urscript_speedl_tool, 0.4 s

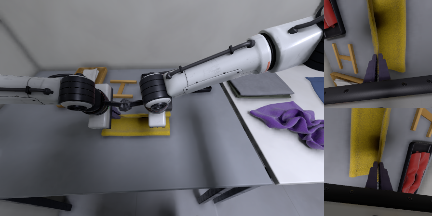R -17 415 338, -1 88 47, -3 -47 88, 5. L -182 415 334, -2 88 47, 3 47 -88, 5. Base. Head 0 48. Camera 467, 0 74 67, 100 0 0

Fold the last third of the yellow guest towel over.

speedl(in_tool([0.001, -0.045, 0.004, -0.23, 0.00, 0.00]), a=5) # right
rq_move(243) # right
speedl(in_tool([-0.001, 0.044, 0.003, 0.24, -0.01, 0.00]), a=5) # left
rq_move(215) # left
set_base([0.000, 0.000, 0.000])
set_head([0.00, 0.00])
